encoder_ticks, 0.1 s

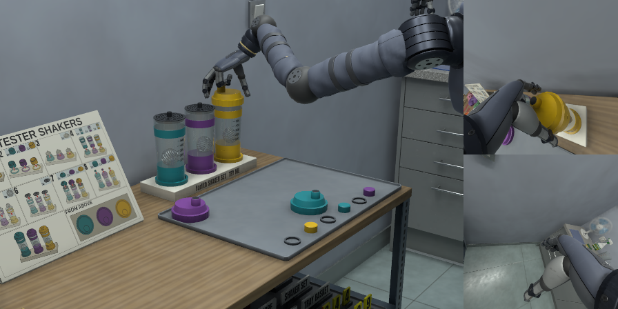R joints 100 19 -71 88 -116 98 -116, 589 -31 449, 0 0 -100, 100 0 0, 96, tips 15 -12 123, 21 106 124, 4 106 125, -13 107 122, -28 104 102. L joints 54 39 -19 64 6 -98 64, 622 559 233, 1 0 -100, -22 -97 0, 96, tips 15 12 123, 24 -106 124, 6 -107 125, -10 -40 66, -21 -40 59. Torso joints 780. Base. Camera -1439 1007 738, 93 -21 -31, -22 -98 0
3190,2262,1238,3054,732,3163,723,96,15,-12,123,21,106,124,4,106,125,-13,107,122,-28,104,102,2663,2497,1833,2775,2116,933,2778,96,15,12,123,24,-106,124,6,-107,125,-10,-40,66,-21,-40,59,780,0,0,2048

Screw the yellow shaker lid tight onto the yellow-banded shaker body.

3190,2262,1238,3055,732,3164,725,96,15,-12,123,21,106,124,4,106,125,-13,107,122,-28,104,102,2704,2455,1822,2693,2051,888,2881,87,15,3,124,24,-97,125,6,-97,125,-10,-41,66,-21,-39,59,780,0,0,2048
